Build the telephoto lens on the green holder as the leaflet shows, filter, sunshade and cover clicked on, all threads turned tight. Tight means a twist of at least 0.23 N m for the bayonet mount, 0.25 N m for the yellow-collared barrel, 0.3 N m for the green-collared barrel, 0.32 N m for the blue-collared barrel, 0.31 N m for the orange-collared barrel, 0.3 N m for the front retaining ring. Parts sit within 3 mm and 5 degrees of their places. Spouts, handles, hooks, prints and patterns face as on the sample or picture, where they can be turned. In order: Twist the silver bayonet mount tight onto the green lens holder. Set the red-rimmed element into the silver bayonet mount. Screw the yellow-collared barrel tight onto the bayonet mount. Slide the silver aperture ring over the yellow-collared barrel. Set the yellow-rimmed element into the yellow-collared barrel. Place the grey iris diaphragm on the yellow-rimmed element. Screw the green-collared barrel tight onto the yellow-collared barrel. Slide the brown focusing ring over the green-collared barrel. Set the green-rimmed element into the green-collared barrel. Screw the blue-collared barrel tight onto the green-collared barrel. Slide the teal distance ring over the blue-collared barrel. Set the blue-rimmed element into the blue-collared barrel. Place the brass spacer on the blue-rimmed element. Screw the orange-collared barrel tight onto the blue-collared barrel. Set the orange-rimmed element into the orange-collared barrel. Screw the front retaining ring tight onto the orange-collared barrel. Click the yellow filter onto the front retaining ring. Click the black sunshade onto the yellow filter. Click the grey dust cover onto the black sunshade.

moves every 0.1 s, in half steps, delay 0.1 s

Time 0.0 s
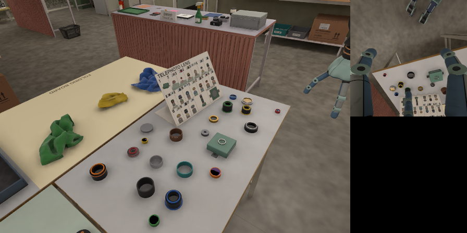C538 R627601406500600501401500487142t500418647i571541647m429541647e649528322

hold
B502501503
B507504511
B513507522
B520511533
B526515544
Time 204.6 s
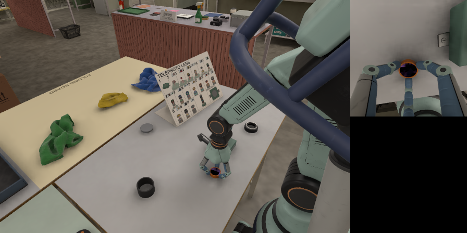C538 R533669387500600500598500518039t500472646i523514646m477514646e579539355

R502442505500466500500
R506416515500452500500
R508400526500444500500
R511396536500442500500
R514398541500440500500
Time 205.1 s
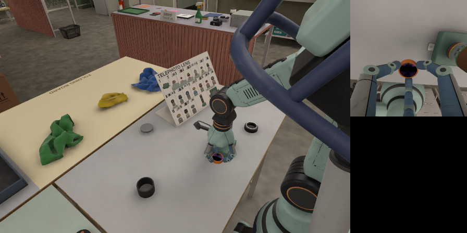C538 R534648391499600501584500555039t500472646i523514646m477514646e591538346

R513400547501440498500
R516402552501442498500
R518412563499442497500
R521426573501442498500
R524452582501442498500
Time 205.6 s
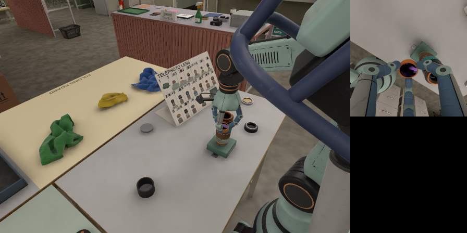C538 R539622405499600501542500591039t500472646i523514646m477514646e593538339

R526482583501442498500
R520510566500440500500
R513524543500444500500
R506518519503466499500
R502506505503488499500
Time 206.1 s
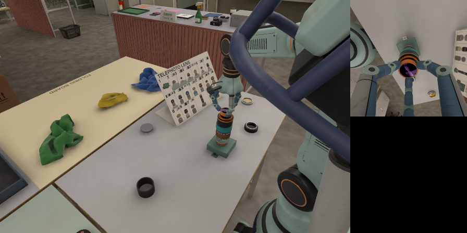C538 R544621423500600500489500599039t500472646i523514646m477514646e583538346

hold
hold
hold
R500506500
R499510497
R498510499
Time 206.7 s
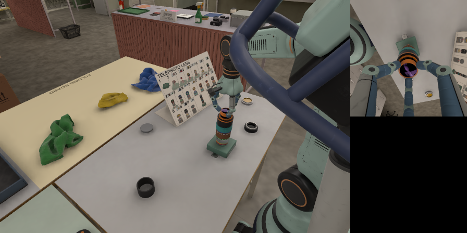C538 R545622422500600501488499599039t500472646i523514646m477514646e583538346

R500508500
R502508501
R500506500
R500508500
R500508500
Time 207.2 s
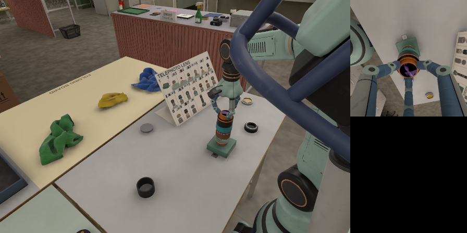C538 R544624422500600501489499599039t500472646i523514646m477514646e583538347

R500500500
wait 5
Rt500509497i488493495m511492495
Rt500504499i494497498m505496498
Rt500499500i501500500m499500500
R500500500500498500500t500498500i502501500m498502500
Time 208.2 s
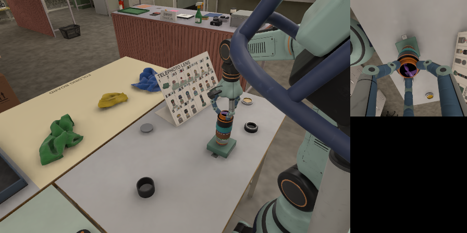C538 R544624422500600501489499599039t500472646i523514646m476514646e583538347

Rt500496500i504502500m497503500
R500498500t500499500i502501500m499501500
R502482501t500495500i505503500m495503500
R505466504500502500500t500488500i512507500m488506500
R522472516t500488500
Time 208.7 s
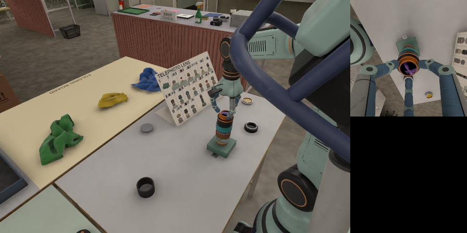C538 R545622423500600501488499599050t500466646i528516646m472517646e583538347

R540488531500498500500i508505500
R556504545500488500500m496502500
R567520551500476500500m498501501
R571534552500458500500
R567542551501442498500
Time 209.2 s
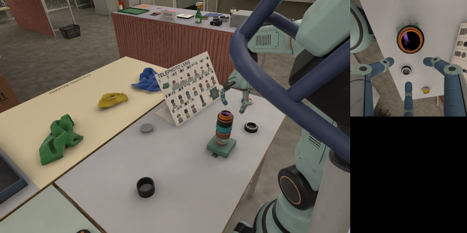C538 R561623434499600500470499595072t500456646i538522646m461522647e579539352

R562550547501436498500
R559558544501434498500
R556564540503434499500
R552568539503434499500
R547572535501436498500
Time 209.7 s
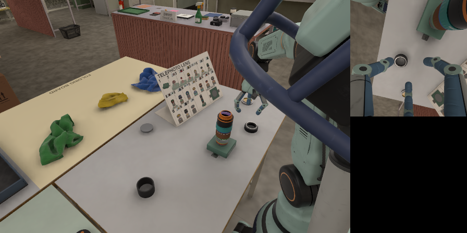C538 R577639446500600500420499561073t500456646i538522646m461522647e577541366

R542576531501434498500
R533574526503434499500
R524568517502434501500
R514554509500434500500
R505540504501440498500
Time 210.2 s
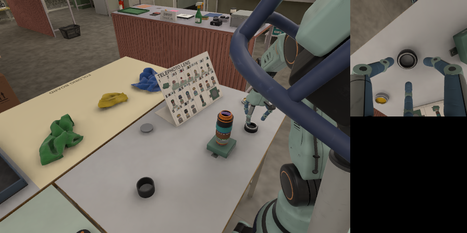C538 R585656452500600500400500509073t500456646i538522646m461522647e578545379

R500522500503462499500
hold
hold
hold
R500516500
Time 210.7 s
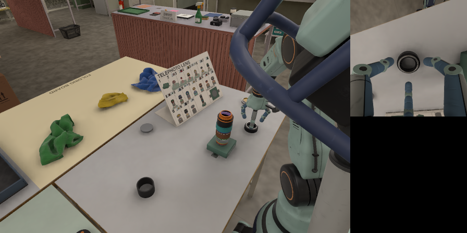C538 R585660453500600501401500486073t500456646i538522646m461522647e578546382

R500532500
R500536500
R500530500
R500520500500500500500
R500512500
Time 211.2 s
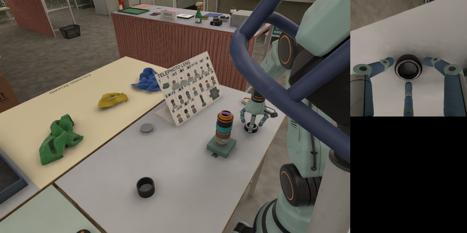C538 R585668453500600501401500486073t500456646i538522646m461522647e578548387

hold
Rt500505501i495497501m505497500
Rt500501500i498499500m503499499
R502500501t500508499i490494499m511494498
Rt500505500i496497500m505498500
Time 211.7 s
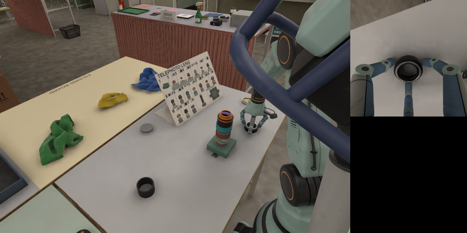C538 R585669453500600501401500486064t500459646i534520646m466520646e578548387

R500500500500502500500i496498500m504498500
Rt500502500i496498500m504498500
Rt500510497i486492496m514492496
Rt500518494i477487491m522487491
Rt500519494i475486490m524486490
R500496500500496500500
R498472499500482500500
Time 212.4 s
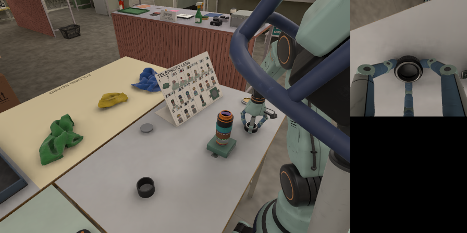C538 R585669453500600501401500487056t500464646i531518646m469518646e578548388

R493442496500466500500i477487490
R484418486500452500500
R473406480500446500500
R464402475500444500500
R459404471498442499500
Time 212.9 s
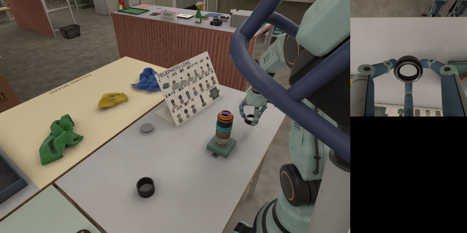C538 R581649449500600502414501449056t500464646i530518646m469518646e577542371

R455406465498442499500
R451410464499442502500
R446414460499442502500
R441422456498444499500
R431436449498442499500
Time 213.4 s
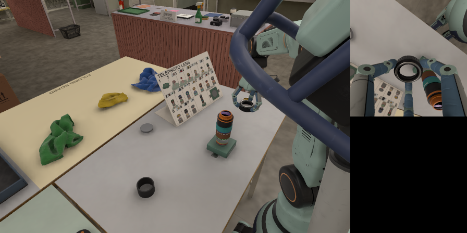C538 R567624439500600502453501412056t500464646i530518646m469518646e578539354

R424452444497442501500
R423474442497442501500
R428496446499442502500
R444514460499444502500
R466522476499448502500
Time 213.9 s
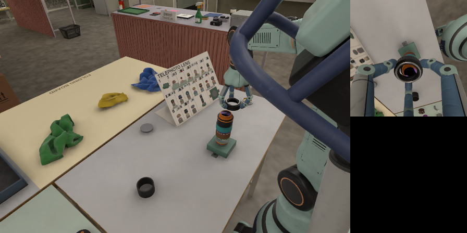C538 R548616424500600501507501400055t500464646i530518646m469518646e583538345

R483518488499466502500
hold
hold
hold
R499502502
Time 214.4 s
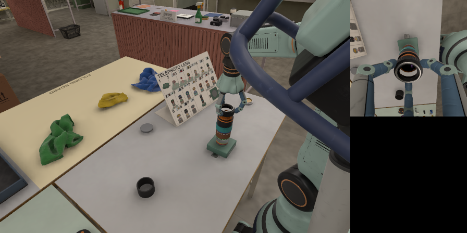C538 R545619422500600501527501404055t500464646i530518646m469518646e583538345

R499506502
R500510500
R501510498
R501508498
R500508500
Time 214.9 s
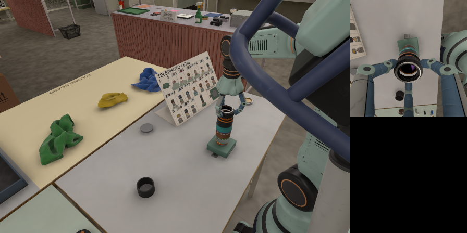C538 R544621422499600501527501404055t500464646i530518646m469518646e583538346

R500508500
R500508500
R500508500
R500508500
R500506500
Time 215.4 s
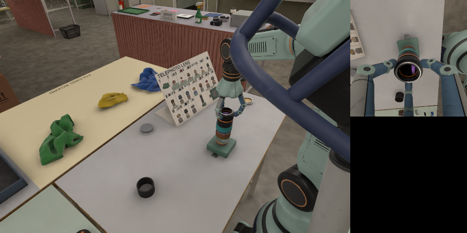C538 R545624422499600501527501404055t500464646i530518646m469518646e583538346

R500500500
hold
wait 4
R500500500500542500500
R500500500498586499500
R500500500498602499500
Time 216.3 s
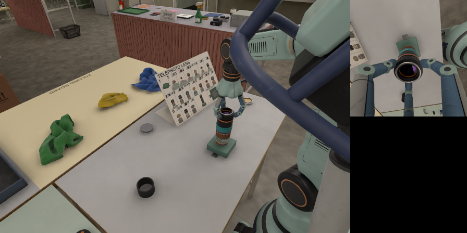C538 R545623422499600501505501400055t500464646i530517646m469518646e583538346

R500500500500602500500
R498500499500602500500
R498500499500602500500
R499500502498604499500
R500500500498604499500
